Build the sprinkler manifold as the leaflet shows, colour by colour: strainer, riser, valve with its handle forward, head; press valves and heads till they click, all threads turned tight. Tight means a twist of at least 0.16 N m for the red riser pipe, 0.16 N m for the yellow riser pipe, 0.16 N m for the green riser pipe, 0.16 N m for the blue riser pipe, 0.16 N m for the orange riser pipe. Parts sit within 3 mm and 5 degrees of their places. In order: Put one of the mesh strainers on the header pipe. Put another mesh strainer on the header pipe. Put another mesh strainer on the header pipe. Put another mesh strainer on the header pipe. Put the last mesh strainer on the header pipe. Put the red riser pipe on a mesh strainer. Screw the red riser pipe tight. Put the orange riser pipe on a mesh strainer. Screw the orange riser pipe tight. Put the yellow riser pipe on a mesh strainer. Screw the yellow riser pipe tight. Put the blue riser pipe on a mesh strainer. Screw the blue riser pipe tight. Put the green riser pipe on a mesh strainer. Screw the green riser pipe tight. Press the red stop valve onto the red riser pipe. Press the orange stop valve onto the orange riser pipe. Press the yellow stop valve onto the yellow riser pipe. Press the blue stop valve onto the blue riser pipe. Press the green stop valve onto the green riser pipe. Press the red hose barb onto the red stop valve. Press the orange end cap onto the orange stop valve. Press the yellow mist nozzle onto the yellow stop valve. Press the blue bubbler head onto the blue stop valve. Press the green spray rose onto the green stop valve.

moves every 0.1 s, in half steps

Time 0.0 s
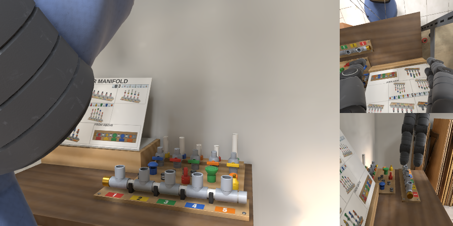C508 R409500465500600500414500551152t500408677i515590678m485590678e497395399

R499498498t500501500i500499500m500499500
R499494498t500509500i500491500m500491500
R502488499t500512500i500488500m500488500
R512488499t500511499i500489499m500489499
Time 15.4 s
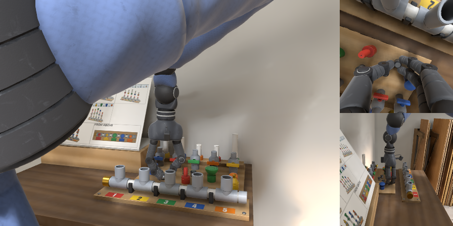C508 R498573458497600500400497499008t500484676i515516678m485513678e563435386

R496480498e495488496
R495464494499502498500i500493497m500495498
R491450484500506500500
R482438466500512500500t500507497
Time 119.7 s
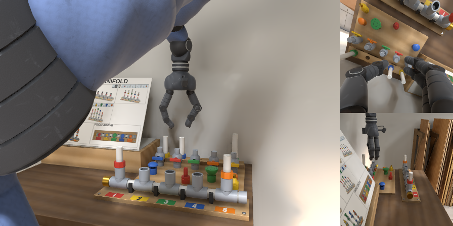C508 R510535484497600499401497484039t500469676i515530678m485530678e549413382

R456498591503430500500e419500575
R456502591503434500500e414506575
R457508588502440499500e414512575
R463520576502450499500e434528568
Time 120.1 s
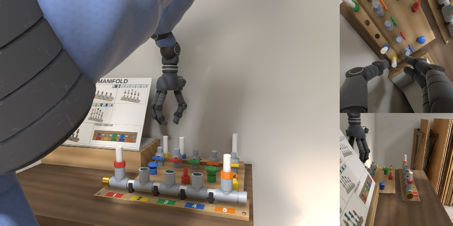C508 R501537504498600497420497440039t500469676i515530678m485530678e530413399

R471532557503462500500e466548558
R486534531503478500500e492544536
R496526508502492499500e505530519
R498514497e507518510
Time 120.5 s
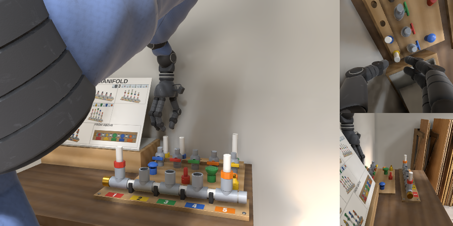C508 R498544510498600497430497429039t500469676i515530678m485530678e525420407

R498508497e503512508
R497504500e499508506
R497500500500500500500
hold
hold
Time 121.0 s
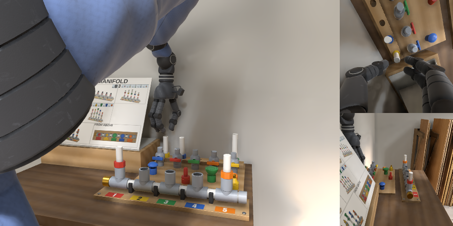C508 R498545510498600497430497429039t500469676i515530678m485530678e526421408

hold
hold
R496518498t500503500i500496500m500497500
R496538498t500504500i500495500m500495500
R497544500t500504500i500495500
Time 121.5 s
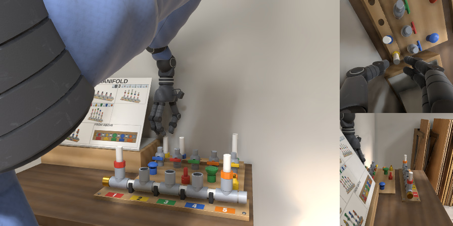C508 R498549510498600497430497429034t500471676i515527678m485528678e527424409

R498540501t500504500i500495500m500495500
R497530500t500504500i500495500m500496500
R496518498t500504500i500495500m500496500
R496508498t500504500i500494500m500496500
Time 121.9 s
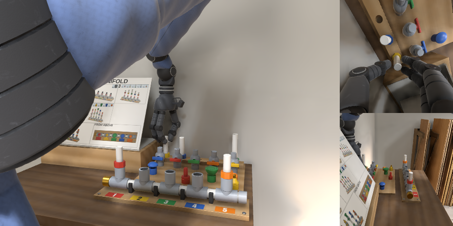C508 R498557510498600497430497429023t500476676i515521678m485523678e528428411

Rt500504500i500494500m500496500
Rt500504500i500494500m500496500
Rt500504500i500494499m500496500
Rt500504500i500494499m500496500
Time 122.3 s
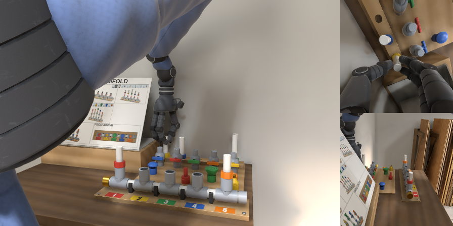C508 R498557510498600498430497429013t500481676i515515678m485518678e528428411

Rt500501500i500495500m500495500
R499498498t500499500i500501500m500495500
Ri500501500m500495500
Rt500504499i500496499m500499500
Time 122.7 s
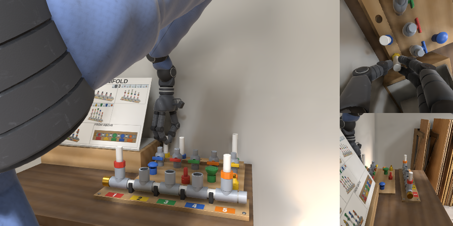C508 R498557510498600498430497429011t500480677i515513678m485514678e528428411

R497498500t500511496i500491497m500495497
hold
Rt500511496i500492497m500493497
R497496500t500512495i500489496m500491497
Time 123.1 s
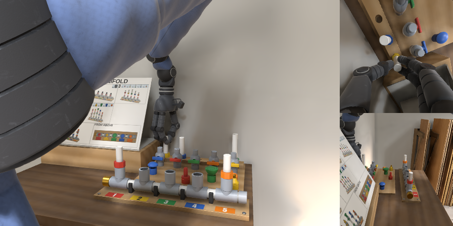C508 R498557510498600497430497429007t500483676i515512678m485513677e528428411

R497490500t500512495
R497480500
R498468497500494500500
R496456495500484500500
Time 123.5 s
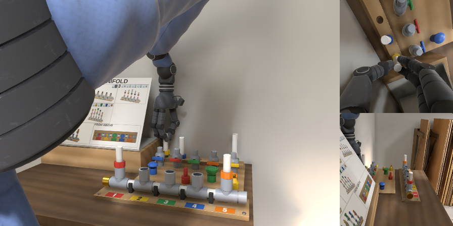C508 R498553510498600497431497427006t500483676i515511678m485513678e528426410

R495436486500464500500
R492420473500442500500e489452473
R488420451498424501500t500513495i500489495m500491496
R484432432497412500500t500515494i500487495m500490496
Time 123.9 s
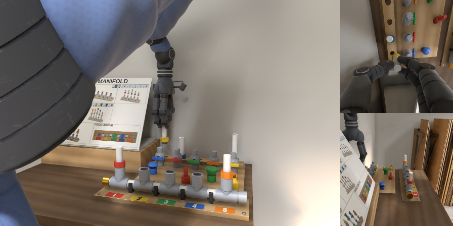C508 R497538504499600497467497406006t500483676i515511678m485513677e526414402

R482448421499406498500t500517493i500486494m500488495
R481462416497406500500t500518492i500485493
R483476415497406500500t500517492e484436442
R483486415497404500500e480440445
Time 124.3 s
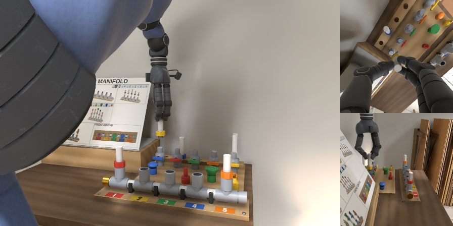C508 R493530486502600497538496408005t500484676i515511678m485513677e522397388

R482490413497404500500e482446446
R480492415497404500500e483450445
R480494415497404500500e483454445
R481496412497406500500e493462445
